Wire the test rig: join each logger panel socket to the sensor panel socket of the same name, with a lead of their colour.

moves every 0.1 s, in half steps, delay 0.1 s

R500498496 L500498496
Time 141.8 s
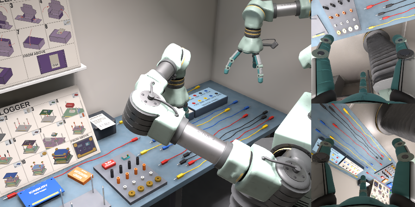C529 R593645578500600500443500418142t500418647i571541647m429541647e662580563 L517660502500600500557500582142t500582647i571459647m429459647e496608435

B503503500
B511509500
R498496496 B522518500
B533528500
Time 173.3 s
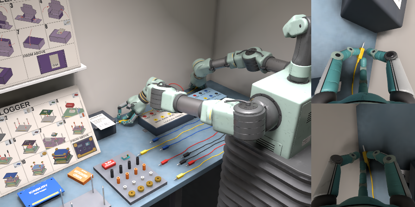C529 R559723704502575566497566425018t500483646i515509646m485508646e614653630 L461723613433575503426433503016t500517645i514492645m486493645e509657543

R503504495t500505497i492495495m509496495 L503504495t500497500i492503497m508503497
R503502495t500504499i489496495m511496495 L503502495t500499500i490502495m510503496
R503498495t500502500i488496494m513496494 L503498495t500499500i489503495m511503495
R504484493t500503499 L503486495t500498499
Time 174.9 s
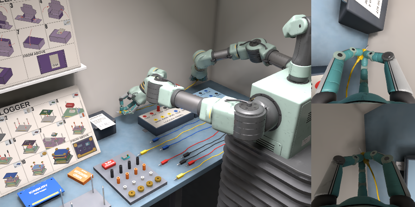C529 R559711702502575566497566425005t500493642i512504644m489503644e618643632 L463711612433575503425433502005t500508641i511497643m488497643e506650541

L501496494
hold
Rt500501500i486498494
hold
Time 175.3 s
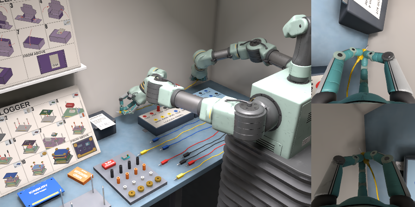C529 R559711702502575566497566425005t500493642i512504644m489503644e618643633 L463711612433575503426433503005t500508641i511497643m488497643e506650541

hold
R499472490497504505500i486498493 L509472494505496496500
R496448483495510511500 L515448491511490490500
R486426470491514518500 L526428488516486486500
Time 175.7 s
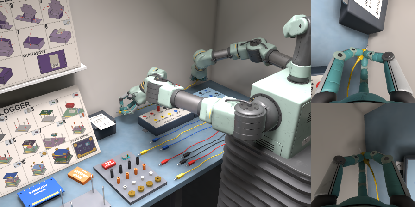C529 R559710702502575566497566425005t500493642i512504644m489503644e618642633 L463710612434575503425434502005t500508641i511497643m488497643e506649541

R476424459489518521500e497476498 L537428486518484483500e485450486
R460432447486518522500e477466488 L549436486519482481500
R450444441485520524500m513498493e467468482 L555444487519482481500
R442452438486520522500i485499492 L558456489519482481500
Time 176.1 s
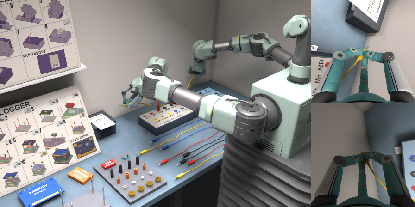C529 R555698696499579561482560422005t500493642i512504644m489503644e620636633 L469699610440580505420441488005t500508641i511497643m488497643e502640537

R444464439486520522500 L558466489519482481500
R449472442487516520500 L553476491516484482500
R461482452489514517500i485499493 L543482491514486485500
R475488468493510512500 L528490494
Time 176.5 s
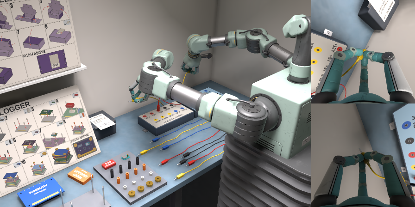C529 R545692686495583555465550421005t500493642i512505644m489504644e614630630 L479693609449586509416453474005t500508641i511497643m488497643e500634534

L517494496505496496500
hold
hold
Rm514498493
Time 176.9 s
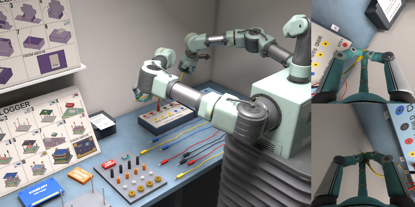C529 R541691682493585552459545421005t500493642i512505644m489504644e612630629 L483692608452587510415457468005t500508641i511497643m488497643e499633533

Ri485499492
hold
L501498498
R503498499 L500498500
hold
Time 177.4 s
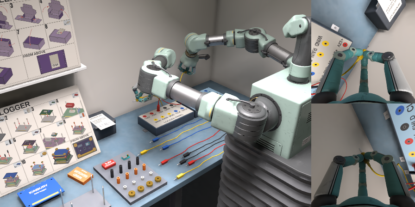C529 R541691682493585552459546421005t500493642i512505644m489504644e612630629 L483692608452587510415457469005t500508641i511497643m488497643e499633533

Ri484499492
hold
Rm514497493
hold
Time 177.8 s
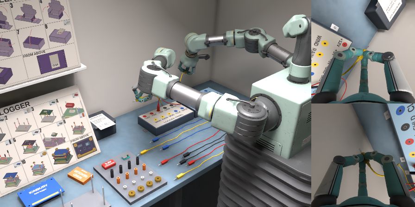C529 R541691682493585552459546421005t500493642i512505644m489504644e612630629 L482692609452587510415457469005t500508641i511497643m488497643e499633533

B499503498
B495513490
Rt501500500 B489527479
B484540469
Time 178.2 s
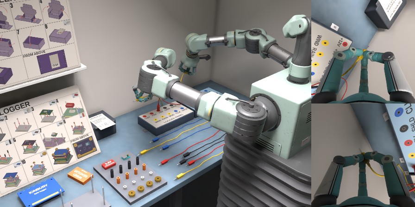C529 R545692682494585552457545422005t500493642i512505644m489504644e613630624 L484692610452587511415457471005t500508641i511497643m488497643e497633531

B481551462
B479558458
B478560455
B478557457
